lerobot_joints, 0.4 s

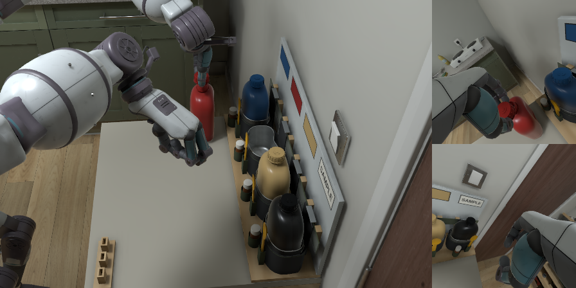R joints 153 39 -112 115 -110 92 -74, 733 -155 364, 12 -9 -99, 82 -55 15, 11, tips 24 36 133, 26 80 136, 9 54 93. L joints 145 40 -118 99 88 -107 145, 740 292 255, 0 -1 -100, 7 -100 1, 34, tips 22 -30 153, 33 -84 154, 9 -84 155. Torso joints 416. Base. Camera 816 -847 1102, -2 71 -70, 100 4 1
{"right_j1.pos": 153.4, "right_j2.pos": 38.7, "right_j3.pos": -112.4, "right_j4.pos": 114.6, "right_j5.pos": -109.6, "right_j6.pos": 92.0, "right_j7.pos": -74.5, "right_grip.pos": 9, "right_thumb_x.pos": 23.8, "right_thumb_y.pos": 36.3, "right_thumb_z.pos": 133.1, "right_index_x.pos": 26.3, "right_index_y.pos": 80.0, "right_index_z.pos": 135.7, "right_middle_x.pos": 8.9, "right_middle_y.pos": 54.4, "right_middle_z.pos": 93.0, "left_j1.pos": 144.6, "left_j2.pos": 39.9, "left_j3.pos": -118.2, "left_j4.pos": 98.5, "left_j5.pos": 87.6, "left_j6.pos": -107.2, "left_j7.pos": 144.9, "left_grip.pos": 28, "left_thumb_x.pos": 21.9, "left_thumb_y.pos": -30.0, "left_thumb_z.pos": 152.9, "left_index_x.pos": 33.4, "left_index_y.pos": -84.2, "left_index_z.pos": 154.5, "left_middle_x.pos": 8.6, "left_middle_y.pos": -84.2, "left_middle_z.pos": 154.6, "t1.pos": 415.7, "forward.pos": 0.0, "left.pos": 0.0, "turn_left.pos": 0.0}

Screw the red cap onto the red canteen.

{"right_j1.pos": 153.4, "right_j2.pos": 38.7, "right_j3.pos": -112.4, "right_j4.pos": 114.7, "right_j5.pos": -109.6, "right_j6.pos": 92.1, "right_j7.pos": -74.5, "right_grip.pos": 9, "right_thumb_x.pos": 23.8, "right_thumb_y.pos": 36.4, "right_thumb_z.pos": 133.0, "right_index_x.pos": 26.3, "right_index_y.pos": 80.1, "right_index_z.pos": 135.6, "right_middle_x.pos": 8.9, "right_middle_y.pos": 54.4, "right_middle_z.pos": 93.1, "left_j1.pos": 142.9, "left_j2.pos": 41.0, "left_j3.pos": -119.6, "left_j4.pos": 96.7, "left_j5.pos": 87.6, "left_j6.pos": -107.2, "left_j7.pos": 147.7, "left_grip.pos": 16, "left_thumb_x.pos": 25.8, "left_thumb_y.pos": -65.6, "left_thumb_z.pos": 141.0, "left_index_x.pos": 31.0, "left_index_y.pos": -65.2, "left_index_z.pos": 148.6, "left_middle_x.pos": 8.0, "left_middle_y.pos": -66.2, "left_middle_z.pos": 147.6, "t1.pos": 415.9, "forward.pos": 0.0, "left.pos": 0.0, "turn_left.pos": 0.0}
